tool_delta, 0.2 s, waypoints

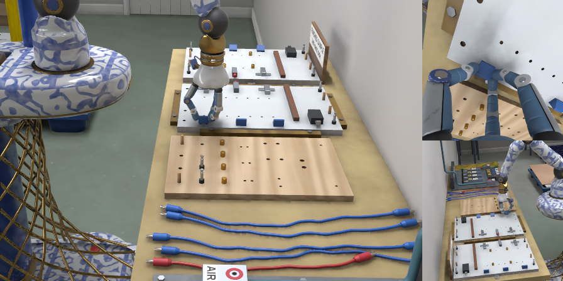R 11 640 1352, -1 100 0, 100 1 1, 17, tips 0 -35 146, 6 3 145, -6 3 145. Base. Camera 681, 1 47 88, 100 -2 0

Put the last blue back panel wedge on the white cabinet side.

R500500503500500500498t500535483i474479474m525480476 B500500500
